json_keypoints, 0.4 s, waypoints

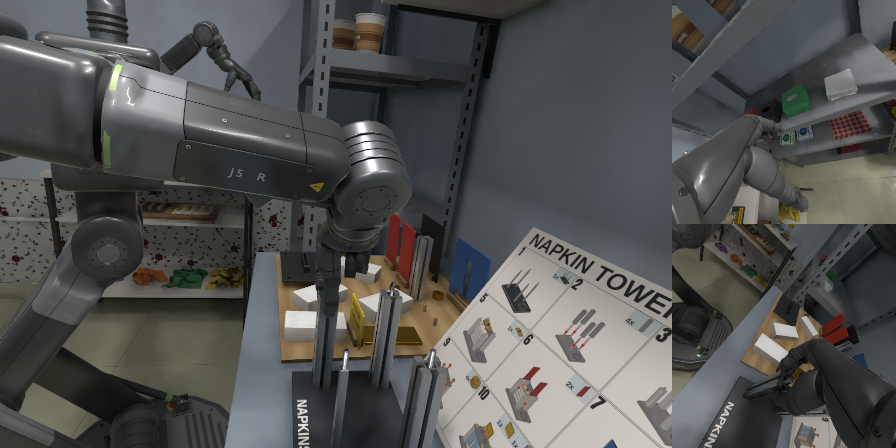R 249 -480 155, 2 0 -100, 38 93 1, 21, tips 15 28 124, 23 64 125, 7 65 125, -10 42 56, -22 41 51. L 338 425 400, 0 0 -100, -100 0 0, 96, tips 15 12 123, 21 -106 124, 4 -106 125, -13 -107 122, -28 -104 102. Base. Camera 39 -859 399, 46 83 -30, 88 -46 9
{"right": {"points": [247.1, -480.0, 275.0, 241.7, -498.7, 154.9, 257.2, -460.6, 155.3], "thumb": [14.9, 28.3, 124.4], "index": [23.1, 64.2, 125.0], "middle": [6.6, 64.6, 125.4], "ring": [-10.0, 42.4, 56.1], "little": [-21.6, 41.4, 51.2]}, "left": {"points": [338.3, 424.7, 520.4, 280.3, 425.0, 400.3, 396.3, 425.1, 400.4], "thumb": [15.0, 12.0, 123.1], "index": [21.1, -105.6, 124.2], "middle": [4.0, -106.2, 125.3], "ring": [-12.6, -106.9, 121.5], "little": [-28.2, -104.4, 102.2]}, "base": [0.0, 0.0, 0.000]}

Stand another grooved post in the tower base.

{"right": {"points": [247.1, -480.1, 282.9, 241.0, -500.8, 162.7, 258.2, -458.6, 163.2], "thumb": [14.9, 25.8, 124.3], "index": [23.4, 67.1, 125.1], "middle": [6.7, 67.6, 125.5], "ring": [-10.4, 41.9, 56.6], "little": [-21.2, 41.4, 51.2]}, "left": {"points": [338.2, 424.9, 520.4, 280.2, 425.1, 400.4, 396.2, 425.3, 400.4]}, "base": [-0.2, -0.2, 0.000]}
